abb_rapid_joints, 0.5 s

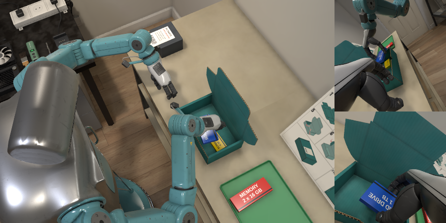R joints 50 10 -50 104 10 -97 66, 528 -28 113, 3 17 -99, 98 -19 0, 53, tips 15 11 124, 21 79 125, 4 79 125. L joints 38 45 -28 109 82 -75 -37, 459 186 113, 3 -10 -99, -28 95 -11, 48, tips 15 -16 124, 21 -78 125, 4 -78 125. Torso joints 281. Base. Camera 232 -436 1209, 16 43 -89, 89 -44 -6
T_ROB_R: MoveAbsJ [49.6,10.1,-50.2,104.3,9.6,-97.4,66.2], vmax, fine, tool0;
T_ROB_R: g_MoveTo 53.2;
T_ROB_R: Set_thumb [15.0,10.8,124.5];
T_ROB_R: Set_index [21.3,78.8,125.3];
T_ROB_R: Set_middle [3.9,79.2,125.5];
T_ROB_L: MoveAbsJ [38.3,45.1,-28.3,108.6,81.6,-75.0,-37.5], vmax, fine, tool0;
T_ROB_L: g_MoveTo 47.7;
T_ROB_L: Set_thumb [14.8,-15.7,124.4];
T_ROB_L: Set_index [21.0,-78.3,125.1];
T_ROB_L: Set_middle [4.4,-78.4,125.0];
Set_torso [280.6];
Set_base [0.0,0.0,0.0];

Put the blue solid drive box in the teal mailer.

T_ROB_R: MoveAbsJ [55.1,1.8,-51.8,88.2,13.4,-86.2,58.0], vmax, fine, tool0;
T_ROB_R: g_MoveTo 38.2;
T_ROB_R: Set_thumb [15.9,25.6,123.4];
T_ROB_R: Set_index [21.0,69.4,124.1];
T_ROB_R: Set_middle [3.9,73.3,124.3];
T_ROB_L: MoveAbsJ [38.3,45.1,-28.2,108.7,81.7,-75.0,-37.5], vmax, fine, tool0;
T_ROB_L: g_MoveTo 48.0;
T_ROB_L: Set_thumb [14.9,-15.6,124.5];
T_ROB_L: Set_index [20.4,-79.2,125.7];
T_ROB_L: Set_middle [4.4,-79.0,125.7];
Set_base [-0.1,0.1,0.0];
